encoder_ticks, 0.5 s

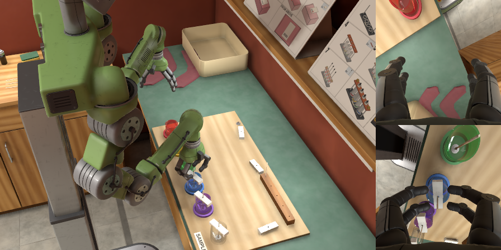R joints -34 -32 58 83 126 139 135, 348 -22 91, 1 0 -100, 91 42 0, 33, tips 19 -24 131, 18 24 130, -18 24 130, -18 -24 131. L joints 46 -26 80 57 123 145 46, 345 475 162, 0 0 -100, -87 50 0, 126, tips 18 74 147, 18 -74 146, -18 -74 147, -18 74 147. Torso joints 831. Base. Camera 13 -1109 1301, 21 73 -65, 96 -30 -2
1667,1684,2707,2991,3485,3631,3588,33,19,-24,131,18,24,130,-18,24,130,-18,-24,131,2576,1752,2962,2695,3443,3693,2572,126,18,74,147,18,-74,146,-18,-74,147,-18,74,147,831,0,0,2048

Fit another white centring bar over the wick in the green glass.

1835,1657,2843,2900,3465,3664,3189,32,19,-24,131,18,24,130,-18,24,130,-18,-24,131,2576,1753,2962,2695,3443,3693,2572,126,18,74,147,18,-74,146,-18,-74,147,-18,74,147,831,0,0,2048
